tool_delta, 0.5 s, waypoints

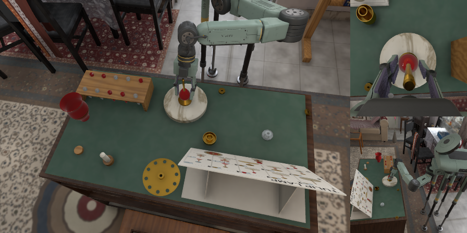R -34 823 559, -10 94 -34, -97 -1 25, 51. Base. Camera 920, -8 88 48, 100 9 0

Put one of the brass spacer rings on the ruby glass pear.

R500499491500500500510
